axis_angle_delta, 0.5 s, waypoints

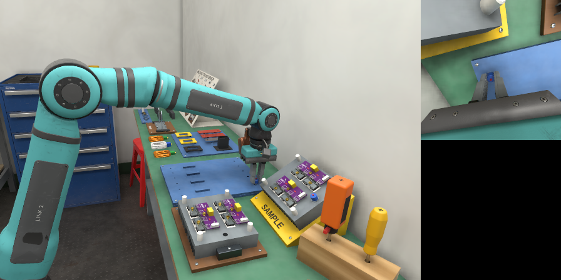R 666 -404 22, 0 1 -100, -73 68 1, 15. Base. Camera -185 -689 497, 82 45 -36, 49 -87 3

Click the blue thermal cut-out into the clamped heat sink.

position: -8.7 -1.3 7.6; rotation: -0.39 -0.14 -0.91 0.7; gripper: 0.0
base: 0.0 0.0 0.0
